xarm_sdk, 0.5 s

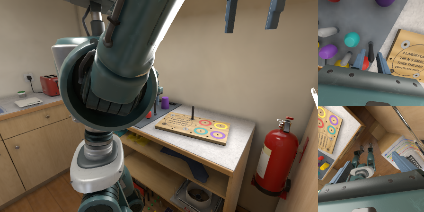R 360 -209 1374, 0 0 -100, 0 -100 0, 110. L 320 492 942, 1 -1 -100, 71 -71 1, 32. Base. Camera 53 -533 1341, 26 89 -37, 96 -29 -2
right.set_servo_cartesian([360.3, -209.1, 1374.2, -180.0, 0.0, 0.0])
right.set_gripper_position(850)
left.set_servo_cartesian([320.4, 492.0, 941.7, 179.3, 0.1, 45.1])
left.set_gripper_position(247)
base.move(0.0, 0.0, 0.0)

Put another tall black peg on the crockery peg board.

right.set_servo_cartesian([360.2, -209.1, 1374.2, -180.0, 0.0, 0.0])
left.set_servo_cartesian([320.2, 492.0, 927.6, 179.3, 0.1, 45.1])
